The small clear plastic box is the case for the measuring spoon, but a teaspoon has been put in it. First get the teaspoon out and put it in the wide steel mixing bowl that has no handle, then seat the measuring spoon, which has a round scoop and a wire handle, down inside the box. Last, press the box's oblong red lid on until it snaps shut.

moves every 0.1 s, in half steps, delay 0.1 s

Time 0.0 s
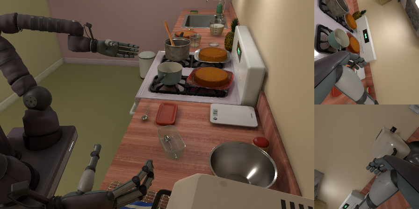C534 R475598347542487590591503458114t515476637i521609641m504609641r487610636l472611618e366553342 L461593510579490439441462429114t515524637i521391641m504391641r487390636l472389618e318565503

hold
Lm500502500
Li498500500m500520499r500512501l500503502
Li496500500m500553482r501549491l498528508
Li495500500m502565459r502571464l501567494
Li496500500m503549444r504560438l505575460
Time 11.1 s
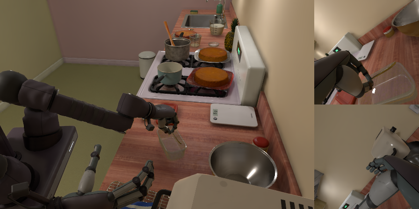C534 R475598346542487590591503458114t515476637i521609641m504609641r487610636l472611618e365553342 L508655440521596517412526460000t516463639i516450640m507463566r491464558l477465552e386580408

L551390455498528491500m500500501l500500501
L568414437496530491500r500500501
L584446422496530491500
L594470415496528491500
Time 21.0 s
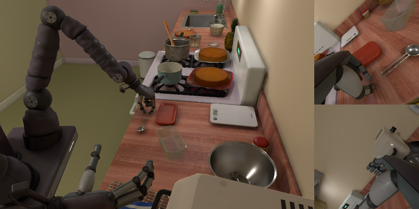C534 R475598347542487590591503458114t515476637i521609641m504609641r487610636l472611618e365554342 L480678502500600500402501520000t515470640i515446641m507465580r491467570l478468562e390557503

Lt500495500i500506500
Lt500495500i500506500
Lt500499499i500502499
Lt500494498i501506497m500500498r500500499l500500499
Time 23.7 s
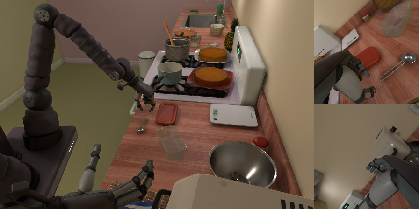C534 R475598347542487590591503458114t515476637i521609641m504609641r487610636l472611618e365554342 L478671496500600500402500520013t515479639i515437640m506465579r491468570l477468562e385554497

L486496433502498500500
L483500428502496500500
L485510436
L488520450
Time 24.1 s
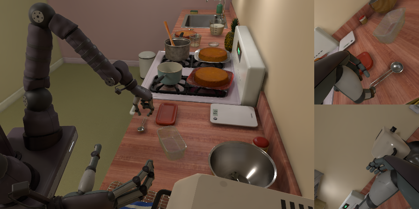C534 R475598347542487590591503458114t515476637i521609641m504609641r487610636l472611618e365554342 L476671485499600500402499518014t515480639i515437640m506465580r491468571l477469562e386551485

L493530471
L495534486
L497530497
L498522500
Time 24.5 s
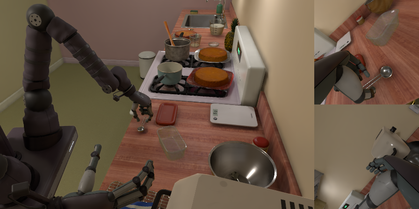C534 R475598346542487590591503458114t515476637i521609641m504609641r487610636l472611618e365554342 L475676480499600501402499517014t515480639i515437640m506465580r491468571l477469562e390552479

L498512500
hold
Li500500501
hold
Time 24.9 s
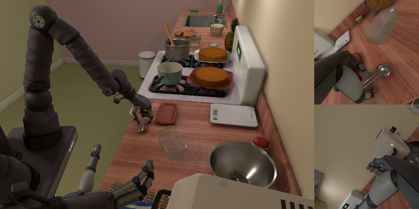C534 R475598346542487590591503458114t515476637i521609641m504609641r487610636l472611618e365554342 L475678480500600500402500517013t515480639i515438640m506465580r491468571l477469562e392552479

hold
Lt501499501i500500501
L498502501500500500500t500495500i500504500
hold
Lt500494500i500505500
Lt500495500i500505500
Li500505500
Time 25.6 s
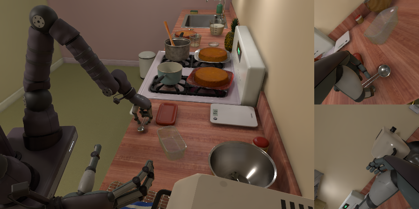C534 R475598346542487590591503458114t515476637i521609641m504609641r487610636l472611618e365554342 L475678480500600500402500517007t515475640i515441641m507465579r491468571l477469562e392552479

Lt500495500i500505500
Lt500495500i500505500
Lt500495500i500505500
Lt500499500i500501500
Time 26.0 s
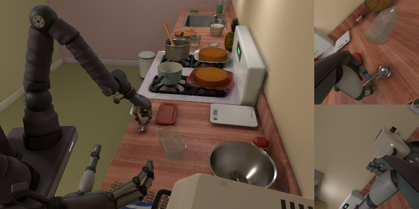C534 R475598346542487590591503458114t515476637i521609641m504609641r487610636l472611618e365554342 L476678480500600500402500517001t515472640i515446641m507465579r491468571l477469562e392552479

Lt500495498i500504498m500500499r500500499
Lt501491497i501508496m500500496r500500496l501499497
L495504503
Lm500500496r500500496l500499497
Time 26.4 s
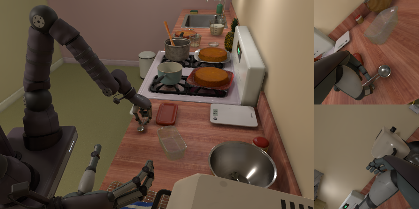C534 R475598346542487590591503458114t515476637i521609641m504609641r487610636l472611618e365554342 L475678480500600500402500517000t515471639i515447640m507465577r491468568l478468561e392552479

Lm500500496r500499496l500500497
hold
Lm500500496r500499497l500499497
Lm500500496r500499497l500499497
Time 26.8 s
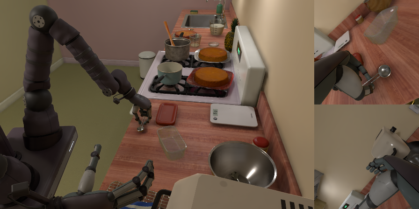C534 R475598346542487590591503458114t515476637i521609641m504609641r487610636l472611618e365554342 L475678480500600500402500517000t515470639i515447640m507465573r491467563l478468557e392552479

hold
Lm500499496r500499497l500499497
hold
Lm500499498r500499498l499499498
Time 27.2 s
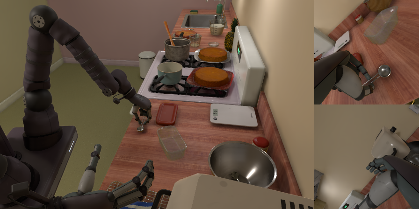C534 R475598346542487590591503458114t515476637i521609641m504609641r487610636l472611618e365554342 L475678480500600500402500517000t515470639i515447640m507465568r491466561l478467554e392552479

Lm500498499r500498498l499499499
hold
hold
L498486501
L498466500
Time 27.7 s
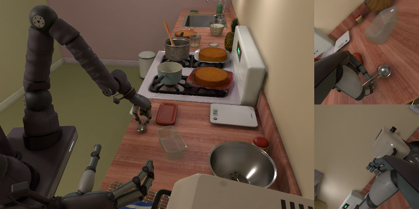C534 R475598346542487590591503458114t515476637i521609641m504609641r487610636l472611618e365554342 L475678480500600500402500517001t515470639i515447640m507462566r491464558l477465552e391552479

L501440496500496500500
L504424491504492501500
L514416477508484502500
L528414462514474503500
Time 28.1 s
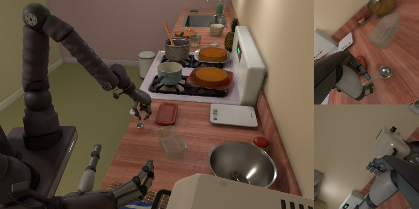C534 R475598347542487590591503458114t515476637i521609641m504609641r487610636l472611618e365554342 L476667479499600502401499513001t515470639i515447640m507462566r491464558l477465552e384550476

L541424444517464504500
L553440431520458503500
L560460418522456503500e519548313
L564474411522456503500e531566322
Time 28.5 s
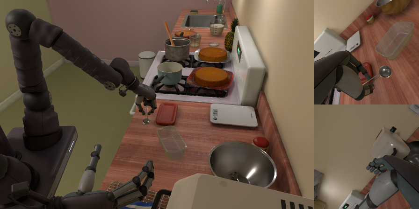C534 R475598346542487590591503458114t515476637i521609641m504609641r487610636l472611618e365554342 L484657469495599511400496492001t515470639i515447640m507462566r491464558l477465552e383553449

L566484410522456503500
L567490408522456503500
L569494408522454503500
L568494410522456503500
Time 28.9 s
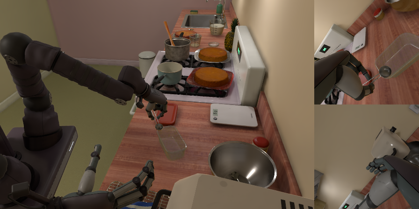C534 R475598346542487590591503458114t515476637i521609641m504609641r487610636l472611618e365553342 L493654456490597520405496470001t515470639i515447640m507462566r491464558l477465552e388562430

L565496415520458503500
L557496424517462504500
L544496439514470503500
L532496456510478502500
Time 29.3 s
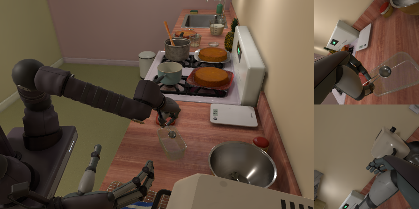C534 R475598346542487590591503458114t515476637i521609641m504609641r487610636l472611618e365553342 L505654442481594528416499446001t515470639i515447640m507462566r491464558l477465552e401581414

L517498475
L507498489
L500498498500498500500
hold
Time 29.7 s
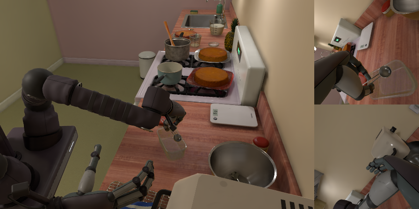C534 R475598346542487590591503458114t515476637i521609641m504609641r487610636l472611618e365553342 L507653438479593530419500442001t515470639i515447640m507462566r491464558l477465552e405585413

L500498502
hold
hold
L498510500500498500500
L500524498500496500500
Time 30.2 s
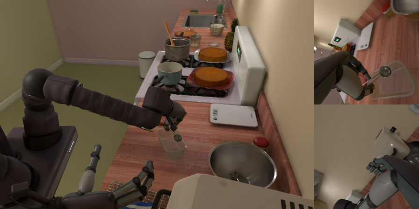C534 R475598346542487590591503458114t515476637i521609641m504609641r487610636l472611618e365553342 L507653438479593529419500442001t515470639i515447640m507462566r491464558l477465552e405586413

L501542496
L501552496500496500500
L499556498
L498556500
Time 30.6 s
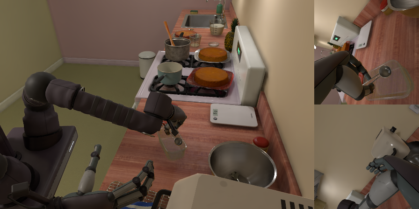C534 R475598346542487590591503458114t515476637i521609641m504609641r487610636l472611618e365553342 L507659437478593529420500440001t515470639i515447640m507462566r491464558l477465552e407589412

L500550502499498498500
L500542502
L500532502
L498526501500500500500
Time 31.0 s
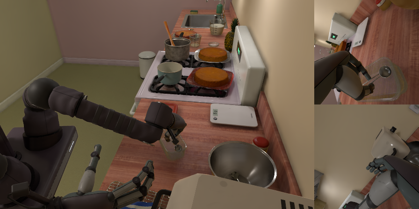C534 R475598346542487590591503458114t515476637i521609641m504609641r487610636l472611618e365553342 L508668437478593529421500439001t515470639i515447640m507462566r491464558l477465552e408593410

hold
hold
hold
hold
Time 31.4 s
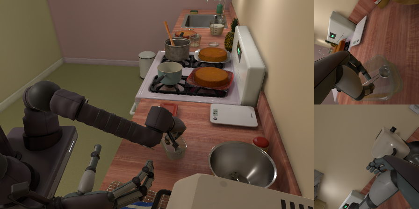C534 R475598346542487590591503458114t515476637i521609641m504609641r487610636l472611618e365553342 L508671437478593529421500439001t515470639i515447640m507462566r491464558l477465552e408594409

L500496502t500494499i501506498l500499500
L500494502t500498500i500502500l500499500
L498492501t500501500i500499500l500501500
L497488503t500503500i500497500l500501500
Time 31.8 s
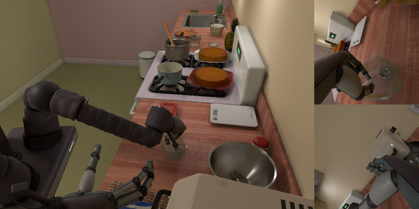C534 R475598346542487590591503458114t515476637i521609641m504609641r487610636l472611618e365553342 L508671437478593529421500439002t515471640i515446641m507462566r491464558l477464552e408594410

L497482503
L497474503
L497454503496502499500i500499500m500502505r500502504l500501504
L496438507493506496500i500499500m500501507r500503507l501502505
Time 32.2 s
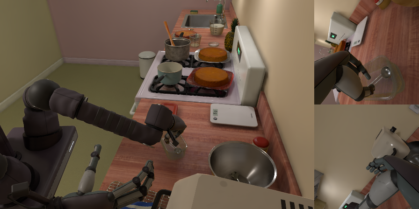C534 R475598346542487590591503458114t515476637i521609641m504609641r487610636l472611618e365553342 L508668437478593529421500439006t515474640i515444640m507462566r491464558l477465552e408592410

L496432517485512492500i500499500m500501507r500504508l501502506
L494442525477518486500i500499500m500501508r500501507l500501506
L494456533470524482500r500501505l500501505
L491468535468526481500m500501504r500500504
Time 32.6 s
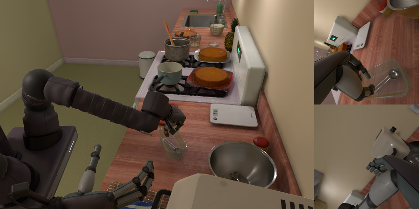C534 R475598346542487590591503458114t515476637i521609641m504609641r487610636l472611618e365553342 L508658439485596522417499445005t515474640i515442640m507465576r491468567l478468560e402581416

L492476533468526481500m500500503
L492482531471522482500l500500501
L494486525477518486500
L495490519484514490500
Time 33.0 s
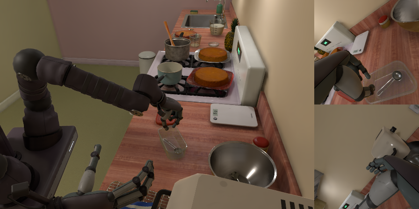C534 R475598346542487590591503458114t515476637i521609641m504609641r487610636l472611618e365553342 L507655443496600506410499457005t515474640i515442640m507465580r491468570l478468562e397569425

hold
L497496505495504497500
L497498503
hold
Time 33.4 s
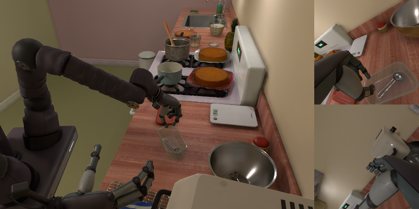C534 R475598346542487590591503458114t515476637i521609641m504609641r487610636l472611618e365553342 L507654445500600500408500462005t515474640i515442640m507465580r491468570l478468563e396567429

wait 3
L499498504
hold
hold
L497498503t500502501i500497501
Lt500512503i500485503m499500510r500501506l500501501
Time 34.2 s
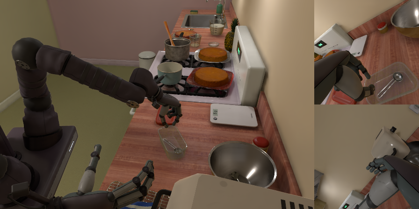C534 R475598346542487590591503458114t515476637i521609641m504609641r487610636l472611618e365553342 L507654445500600500408500462005t515474640i515442640m507465580r491468570l478468563e396566429

Lt500530503i501471504m498486538r499496530l499504518
Lt500542498i502459500m496454555r497471556l495489549
Lt501536495i504470499m498430546r497431556l491450559
Lt501522494i503478496m499450521r498429533l493424537
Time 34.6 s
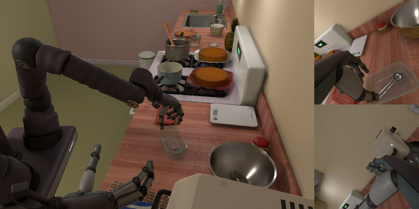C534 R475598346542487590591503458114t515476637i521609641m504609641r487610636l472611618e365553342 L507654445500600500408500462073t515510642i517405644m504438630r489454617l475468600e396566429

Li504490498m501474503l498439508
Lm500488500r500481499l502471494
Lm500490500l503488494
Ll501492496
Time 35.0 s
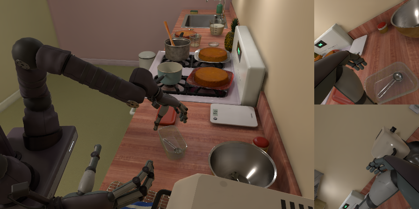C534 R475598346542487590591503458114t515476637i521609641m504609641r487610636l472611618e365553342 L507654445500600500408500462114t516524637i521391641m504394641r488391636l471399623e396566429

L499498504l500492496
L498498514500504500500l500494497
L496500530500508500500
L494502554500516500500
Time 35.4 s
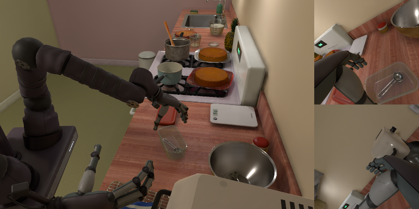C534 R475598346542487590591503458114t515476637i521609641m504609641r487610636l472611618e365553342 L507654446500600500407500463114t516524637i521391641m504390640r488390636l472391619e396566430

L495504577500524500500
L494504597500530500500
L494506614500536500500
L493510624500538500500
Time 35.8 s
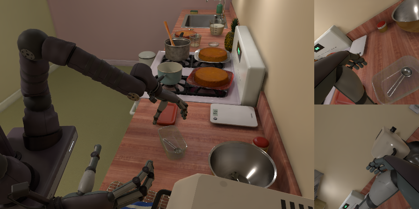C534 R475598346542487590591503458114t515476637i521609641m504609641r487610636l472611618e365553342 L507655458500600500403500475114t516524637i521391641m504390640r488390636l472389618e399560445

L493516626498540500500
L493524626498540500500
L494528622499540498500e516502665
L494530612500536498500
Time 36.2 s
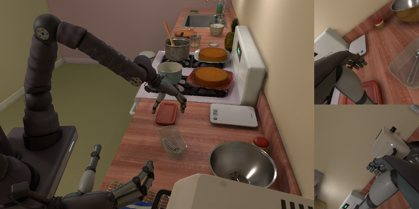C534 R475598346542487590591503458114t515476637i521609641m504609641r487610636l472611618e365553342 L506658478499600500400499498114t516524637i521391641m504390640r488390636l472389618e402556473

L494530597500532498500
L495526577500526498500
L495520559499518498500
L497512534498512500500
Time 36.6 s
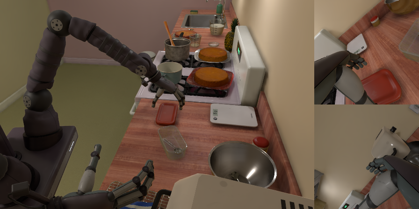C534 R475598347542487590591503458114t515476637i521609641m504609641r487610636l472611618e365554342 L505664493500600500401500516114t516524637i521391641m504390640r488390636l472389618e403559490

hold
L499502506500502500500
hold
L498500501
